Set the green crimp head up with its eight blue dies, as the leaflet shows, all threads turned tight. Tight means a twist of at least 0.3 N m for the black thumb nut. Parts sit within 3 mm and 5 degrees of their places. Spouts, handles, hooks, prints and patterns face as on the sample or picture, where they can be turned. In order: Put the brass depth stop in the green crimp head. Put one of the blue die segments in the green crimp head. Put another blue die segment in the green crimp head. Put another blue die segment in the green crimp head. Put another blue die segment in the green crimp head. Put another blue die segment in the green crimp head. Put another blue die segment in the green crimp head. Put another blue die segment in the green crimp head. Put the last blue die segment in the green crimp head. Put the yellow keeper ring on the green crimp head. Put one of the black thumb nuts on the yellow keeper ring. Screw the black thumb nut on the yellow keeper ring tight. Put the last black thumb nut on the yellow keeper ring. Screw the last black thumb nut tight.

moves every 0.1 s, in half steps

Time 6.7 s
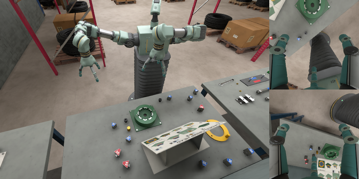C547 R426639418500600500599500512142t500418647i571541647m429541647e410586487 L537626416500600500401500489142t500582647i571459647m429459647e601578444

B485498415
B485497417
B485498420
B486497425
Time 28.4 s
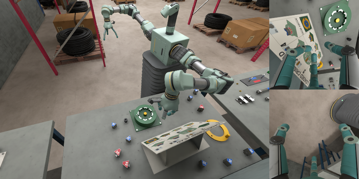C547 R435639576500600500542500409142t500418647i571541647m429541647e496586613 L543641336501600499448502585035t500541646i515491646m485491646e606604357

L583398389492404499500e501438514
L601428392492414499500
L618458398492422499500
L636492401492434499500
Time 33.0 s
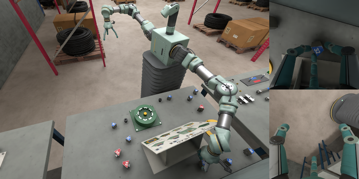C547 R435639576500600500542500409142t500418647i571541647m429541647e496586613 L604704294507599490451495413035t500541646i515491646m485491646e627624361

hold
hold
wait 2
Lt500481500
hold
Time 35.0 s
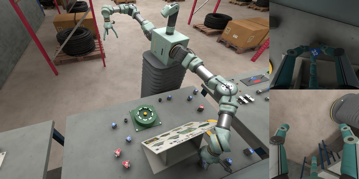C547 R436639576500600500542500409142t500418647i571541647m429541647e496586613 L604703294507599490451495413026t500524648i515488648m485488647e627624361

L533428520502510500500
L565410536502520500500
L594396552502528500500
L621390563502534500500
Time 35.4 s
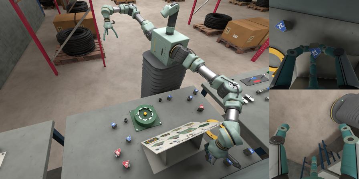C547 R436639576500600500542500409142t500418647i571541647m429541647e496586613 L613691299506599491442496419026t500524648i515488648m485488647e637627367

L634388569504536501500
L639390572504538499500
L639390574504540499500
L639392576504542499500
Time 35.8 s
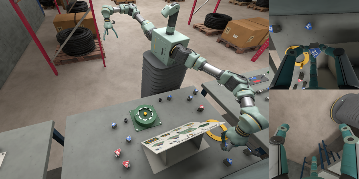C547 R436639576500600500542500409142t500418647i571541647m429541647e496586613 L633676309504600492427498431026t500524648i515488648m485488647e653625378

L634392579502542500500e580446584
L614402590502538500500
L582416605502534500500
L538438627502528500500
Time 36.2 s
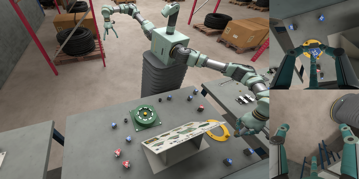C547 R436639576500600500542500409142t500418647i571541647m429541647e495586613 L650662322503600492415498447026t500524648i515488648m485488647e665618392

L495458648502522500500e567488612
L462472664502520500500e561504613
L446482673502516500500e553512611
L437486678502516500500e544512606
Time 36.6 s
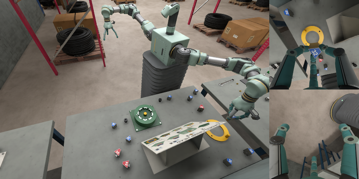C547 R436639576500600500542500409142t500418647i571541647m429541647e495586612 L646658342502600492411498455026t500524648i515488648m485488647e675617408

L435488677504514501500e537514598
L432490673504516501500e528520582
L426492661504518501500
L407500629504530501500
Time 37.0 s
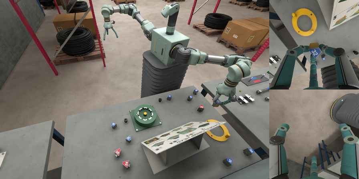C547 R436639577500600500542500409142t500418647i571541647m429541647e495586612 L636657368502600493407499463026t500524648i515488648m485488647e680619422

L388510591504542503500
L361522546506556503500e466530398
L342530508506566503500e442528349
L328534485506574503500e416524318
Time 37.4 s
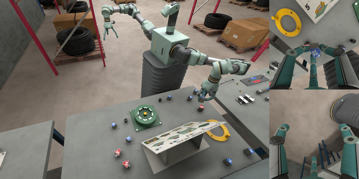C547 R436639577500600500542500409142t500418647i571541647m429541647e495585613 L615660379500600495400499491026t500524648i515488648m485488647e677623413

L322536473504578503500e394516312
L320536473501578504500e376510321
L320534473501580506500e365500337
L322534473501580506500e358492352
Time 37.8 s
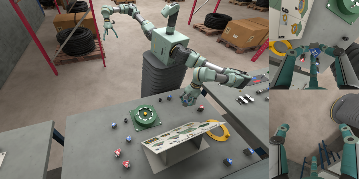C547 R435639576500600500542500409142t500418647i571541647m429541647e495586613 L591666375497600497404498526026t500524648i515488648m485488647e660625385

L322534473499580506500
L322536471499578506500
L320536473499578508500
L320536471499578508500
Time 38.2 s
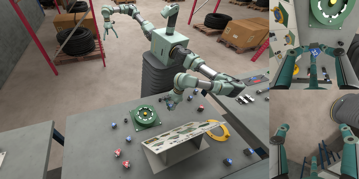C547 R435639576500600500542500409142t500418647i571541647m429541647e496586612 L561672370494600499425496566026t500524648i515488648m485488647e637622366

L322536471498580510500e336480429
Re498498502 L326536472496578509500e337480444
L336532474496572509500
L366526477495560507500
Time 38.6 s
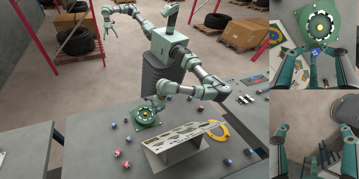C547 R435639576500600500542500409142t500418647i571541647m429541647e496586613 L535678366490599502457494590026t500524648i515488648m485488647e613619357

L402518482495544505500
L441510489497526504500
L472502495499514504500
L490498498
